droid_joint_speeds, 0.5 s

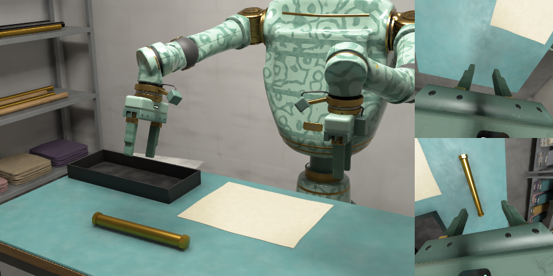R joints 84 20 -65 48 88 -94 -37, 701 -233 206, 35 -1 -94, 94 -1 35, 75. L joints 77 12 -39 51 99 -144 -12, 620 209 213, -1 2 -100, -100 0 1, 40. Torso joints 364. Camera 1614 452 604, -83 -46 -31, -48 88 -2

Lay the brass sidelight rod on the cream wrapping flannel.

[-0.01, 0.09, 0.10, 0.24, -0.03, -0.13, 0.15, 0.32, 0.04, 0.11, -0.12, 0.21, 0.23, -0.06, 0.19, 0.64, -0.086]
